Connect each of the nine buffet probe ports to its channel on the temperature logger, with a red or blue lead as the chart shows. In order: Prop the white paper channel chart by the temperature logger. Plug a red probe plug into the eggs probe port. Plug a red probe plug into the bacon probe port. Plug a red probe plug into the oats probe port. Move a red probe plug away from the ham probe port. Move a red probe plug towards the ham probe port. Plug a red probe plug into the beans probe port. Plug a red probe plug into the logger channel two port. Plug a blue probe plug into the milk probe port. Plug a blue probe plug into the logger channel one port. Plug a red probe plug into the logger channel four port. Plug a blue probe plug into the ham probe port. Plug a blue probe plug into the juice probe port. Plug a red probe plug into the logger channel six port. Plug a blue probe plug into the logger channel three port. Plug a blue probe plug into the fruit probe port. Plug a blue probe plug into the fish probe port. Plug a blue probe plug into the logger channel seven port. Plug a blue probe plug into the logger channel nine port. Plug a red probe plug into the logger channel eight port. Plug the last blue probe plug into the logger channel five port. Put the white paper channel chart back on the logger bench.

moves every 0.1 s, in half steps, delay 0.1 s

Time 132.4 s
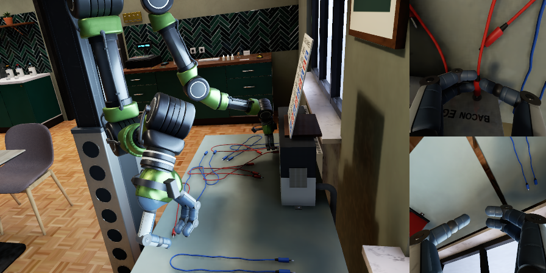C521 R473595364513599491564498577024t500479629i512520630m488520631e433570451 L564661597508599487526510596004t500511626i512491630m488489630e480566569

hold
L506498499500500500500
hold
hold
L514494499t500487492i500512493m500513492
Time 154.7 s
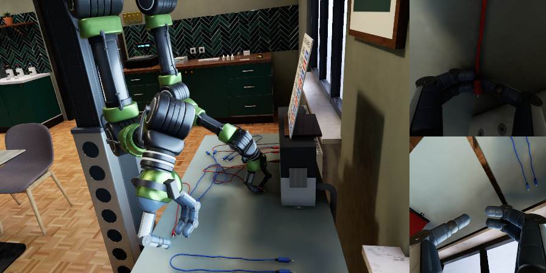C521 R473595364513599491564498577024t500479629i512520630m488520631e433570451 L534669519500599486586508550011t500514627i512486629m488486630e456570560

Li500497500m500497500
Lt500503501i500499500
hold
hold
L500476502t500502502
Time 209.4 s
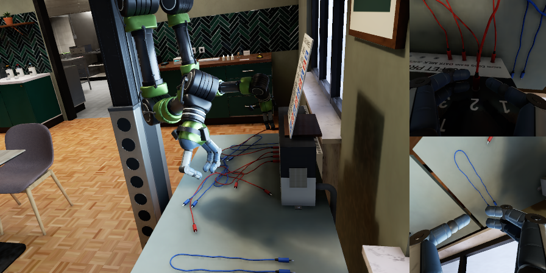C521 R487595425513599491564498577024t500479629i512520630m488520631e447570512 L562626586517598492525503597025t500522629i512480631m488480631e474570619

L496448613498494502500
L528456639499490504500
L552464648499490504500
L578480643499488504500
L600496632499488504500
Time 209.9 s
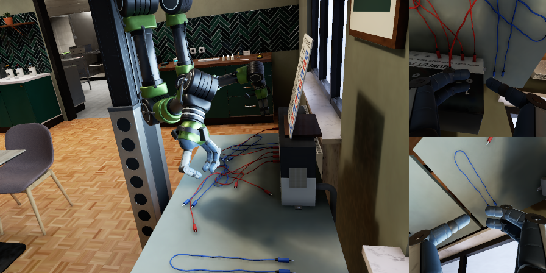C521 R486595426513599491564498577024t500479629i512520630m488520631e447570512 L563616610515599491520506598025t500522629i512480631m488480631e471570623

L618516610499488506500
L627528587499490506500
L615532561501492504500
L594530537500494502500
L558520520
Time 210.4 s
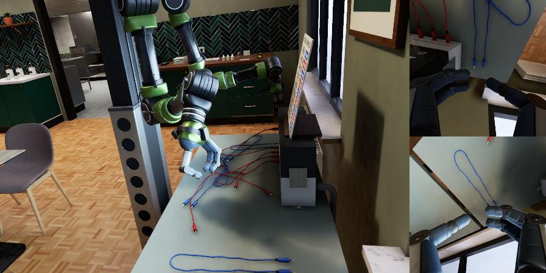C521 R487595426513599491564498577024t500479629i512520630m488520631e447570512 L586620629511599491513508599025t500522629i512480631m488480631e493567622

hold
hold
hold
L500498500
hold
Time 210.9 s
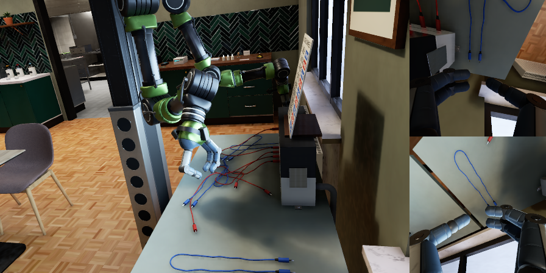C521 R486595426513599491564498577024t500479629i512520630m488520631e447570512 L591622630511599491512507599025t500522629i512480631m488480631e496565622

R500502500 L500504500
R498514500e502516498 L498516500e502516500
R498532500e500534500 L498532500e502534500
R496552501e500550500 L496550501e502548500
R498564500e498556502 L498564500e502554500
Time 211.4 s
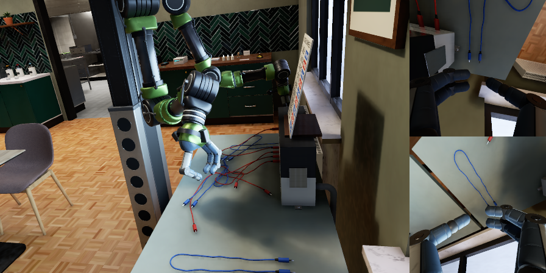C521 R486597426513599491564498577024t500479629i512520630m488520631e447572512 L591624630511599491512507599025t500522629i512480631m488480631e497567622

R498566502e498556502 L498566500e502556500
R498562502e498556502 L498562500e502556500
R498554502e500556500 L500554502e502556500
R498554500e502556498 L498554502e502556500
R498548500e502556498 L498548500e502556500
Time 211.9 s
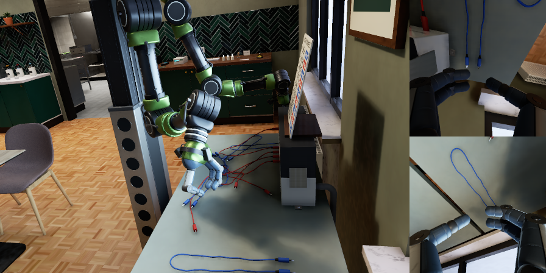C521 R486611426513599491564498577024t500479629i512520630m488520631e446585512 L591638630511599491512507599025t500522629i512480631m488480631e497581622

R498536500e503550495 L498534500e502550500
hold
hold
hold
hold
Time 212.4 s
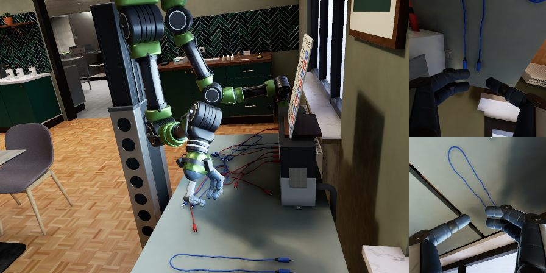C521 R486616426513599491564498577024t500479629i512520630m488520631e447591512 L591643630511599491512507599025t500522629i512480631m488480631e497587622

L498532500
L498562498
L497580497500498500500
L497574497
L498554498
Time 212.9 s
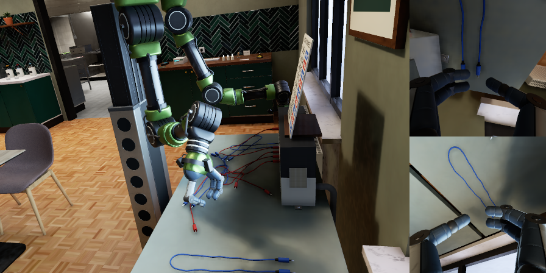C521 R486616426513599491564498577024t500479629i512520630m488520631e447592512 L591651630511599491512507599025t500522629i512480631m488480631e497587622

L498534498
L498518500
L498508500
hold
hold
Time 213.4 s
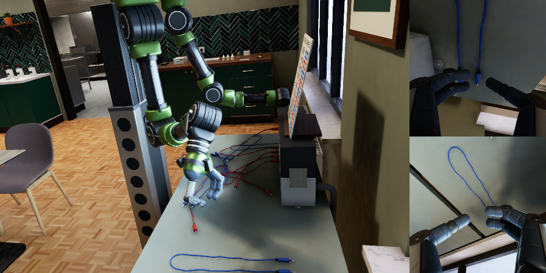C521 R486616426513599491564498577024t500479629i512520630m488520631e447592512 L591658629511599492511507599025t500522629i512480631m488480631e498587622

hold
L512520499t500496500i500503500m500503500
L524540499500498500500t500496498i500503499m500503499
L529552500t500497500i500503500m500503500
L523554501t500496498i500504499m500504499
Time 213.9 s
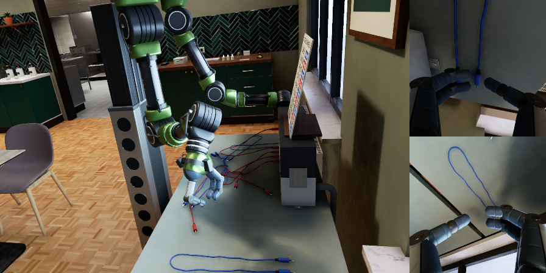C521 R486616426513599491564498577024t500479629i512520630m488520631e447592512 L594662629511599492511507599020t500519628i512482630m488482630e500586622

L513550501t500501501i500500501m500500501
L504544501t500501501i500500501
L498530500i500499500
hold
Lt500502503
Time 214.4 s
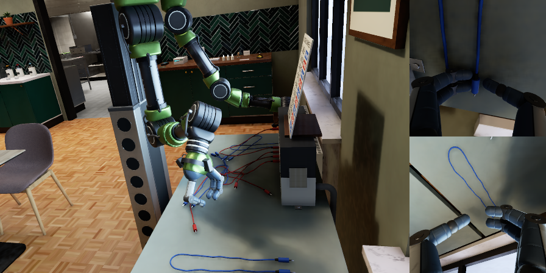C521 R486616426514599491564498577024t500479629i512520630m488520631e447591512 L596669630512599492510507599017t500516627i512483630m488483631e508582621

Li500500501
Lt500503504
Lt500504505
Lt500500504i500503501m500505500
Lt500498503i500504501
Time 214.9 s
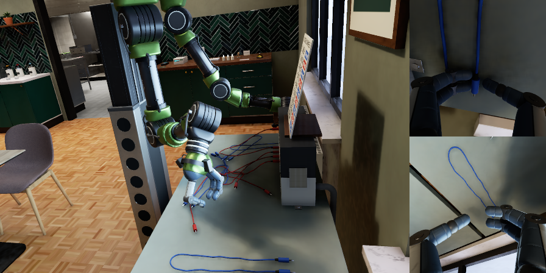C521 R486617426514599491564498577024t500479629i512520630m488520631e447591512 L596669630512599493510506599016t500516627i512483630m488483631e508582621

Li500504500m500506499
Lt500498503i500504501m500506500
Lt500503503i500504501m500501500
Lt500503502i500499501m500501499
Lt500498499i500502499m500505497
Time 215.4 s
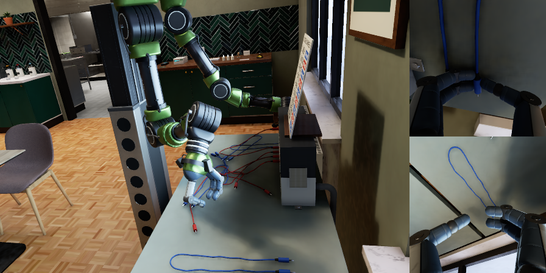C521 R486617425514599491564498577024t500479629i512520630m488520631e447592512 L597669629512599492510507599008t500513627i512488630m488488631e508582621

Lt500492496i500506497m500509495
Lt500488494i500509496m500511494
Lm500511494
hold
hold
hold
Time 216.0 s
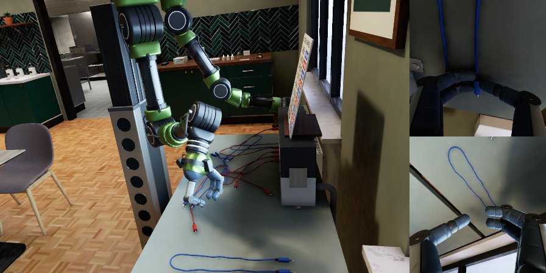C521 R486616425513599491564498577024t500479629i512520630m488520631e447592512 L597670629512599492510507599005t500510625i512489628m488489630e508582621

L494508501
L494506501
L494504501
L494502501
L494500501
L494496501
L494488501
L494466501
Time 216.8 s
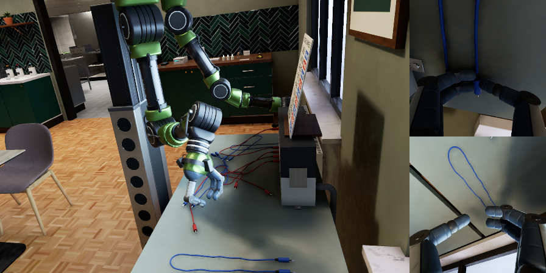C521 R487616426513599491564498577024t500479629i512520630m488520631e447592512 L596670629511599492510507599005t500510626i512489629m488489630e507583621

L494442499
L479420498497506495500
L458408497492514491500
L431394494489524486500
L411384486484532481500
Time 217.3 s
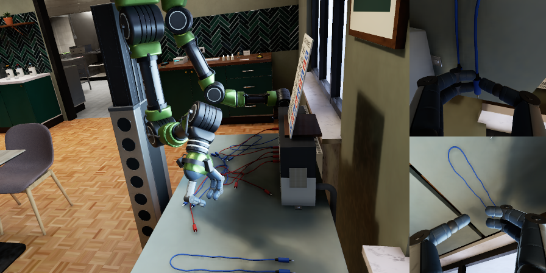C521 R487616426513599491564498577024t500479629i512520630m488520631e447592512 L591655629515598488516510598005t500510626i512489629m488489630e494588622

L400378472481536478500
L399374458481538478500
L405376440483538477500
L412382425483536479500
L423392406486532483500
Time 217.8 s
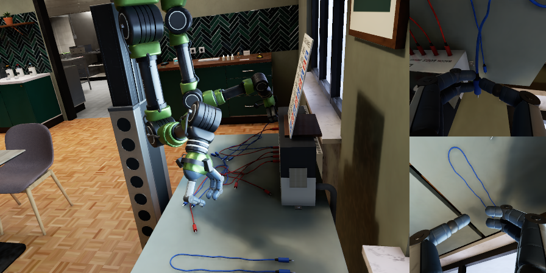C521 R486616426513599491564498577024t500479629i512520630m488520631e447592512 L573630620524593472542516589005t500510626i512489629m488489630e467592624

L431402388489528486500
L440422372492524491500
L447442358495518495500
L453472348498512500500
L456500344503504503500
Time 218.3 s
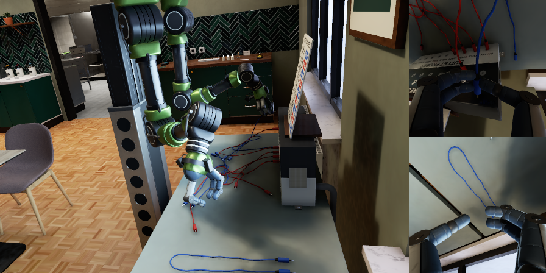C521 R486616426513599491564498577024t500479629i512520630m488520631e447592512 L561616594525590464556517581005t500510626i512489629m488489630e460591626

L459532347508498509500
L458558353511492512500
L455584368514486517500
L453602383514482519500
L450618400515480521500
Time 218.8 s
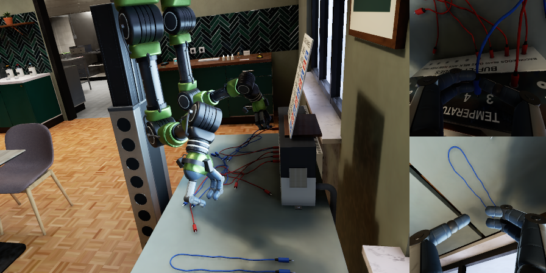C521 R487617426513599491564498577024t500479629i512520630m488520631e447592512 L554625568520594472551515585005t500510626i512489629m488489630e468592623

L449626415517478521500
L455626432517480521500
L464618446514482517500
L484598463509486512500
L505574476506490509500
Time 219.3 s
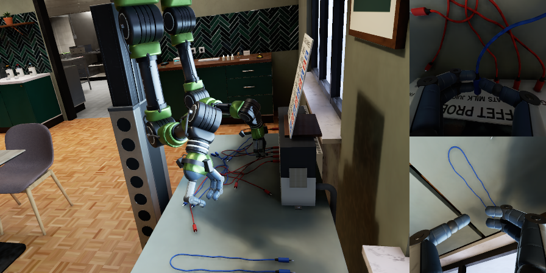C521 R486617425513599491564498577024t500479629i512520630m488520631e447592512 L545650553510598485536511592005t500510626i512489629m488489630e477590612

L521552485
L529538492500498502500
L523524495
L516514499
hold
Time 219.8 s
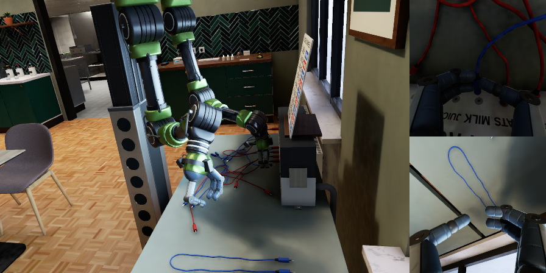C521 R486617425513599491564498577024t500479629i512520630m488520631e447592512 L549660550508599487533510594005t500510626i512489629m488489630e483589605

L502502502
hold
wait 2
L508502500500498500500
L518504498500494500500
L522504497
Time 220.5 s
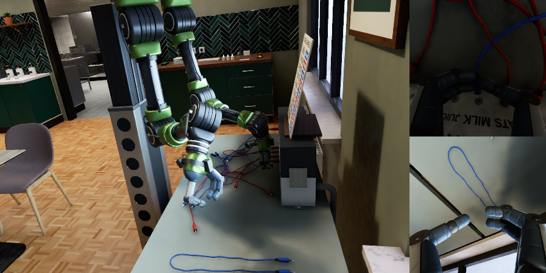C521 R486617425513599491564498577024t500479629i512520630m488520631e447592512 L550661549508599487533510594005t500510626i512489629m488489630e485588604

L522500495
L520500496
L520498496
hold
L508498500
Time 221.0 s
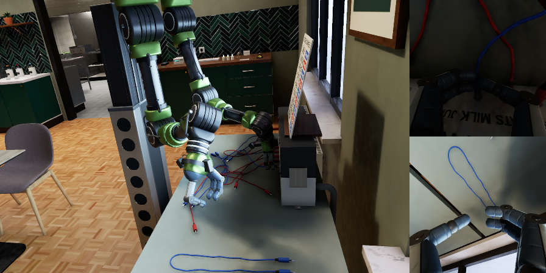C521 R486617425513599491564498577024t500479629i512520630m488520631e447592512 L555661548508599487531510595005t500510626i512489629m488489630e488587601

L504498501
hold
hold
L510496498t500488493i500510494m500513492
L517496494t500487492i500512494m500514492
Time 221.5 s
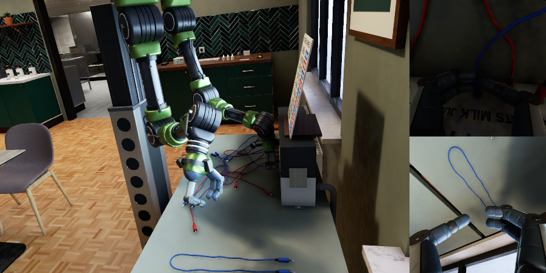C521 R486617425513599491564498577024t500479629i512520630m488520631e447592512 L555661548508599487531510595004t500510626i512489629m488489630e488587601

L525494493
L529492492m500515492
L527492492
L525492491i500512493
hold
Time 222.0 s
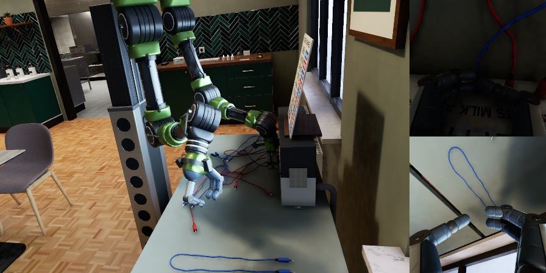C521 R486616426514599491564498577024t500479629i512520630m488520631e447592512 L557661548507599487531510595004t500510626i512489629m488489631e490586599

L525494491
L525496491
L521498491
L513500495
L505502497
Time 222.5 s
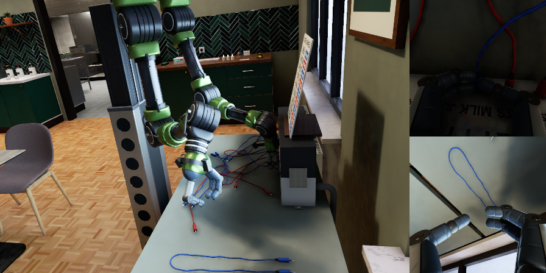C521 R486616426514599491564498577024t500479629i512520630m488520631e447592512 L557661548508599487531510595004t500510626i512489629m488489631e491585599

L498504500
L491504504
hold
L493504504
L493504504500500502500
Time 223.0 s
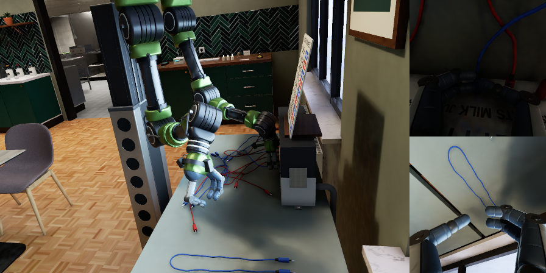C521 R487617425513599491564498577024t500479629i512520630m488520631e447592512 L557661548509599486531510595003t500510626i512489629m488489631e489586600

hold
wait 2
L496502501t500489493i500510494m500512492
L498500500t500497498i500502497m500504496
Lt500508502i500494500m500494499
Lt500511504i500491501m500491500
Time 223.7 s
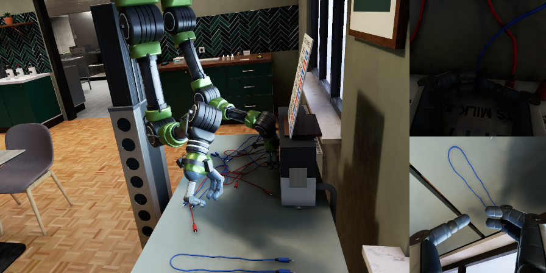C521 R486617425513599491564498577024t500479629i512520630m488520631e447592512 L557661548508599487531510595005t500511626i512489629m488489630e489586600

Lt500511504i500490502m500490501
Li500494502m500494501
Lt500502501i500498501
hold
Lt500499500m500501500
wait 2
L491478504
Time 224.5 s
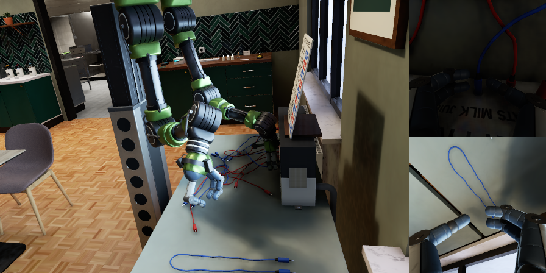C521 R486617425513599491564498577024t500479629i512520630m488520631e447592512 L557662548508599487531510595025t500522630i512480631m488480631e489586600

L479454507
L462436514
L452426525500502498500
L464408541500504498500
L486388558499506496500
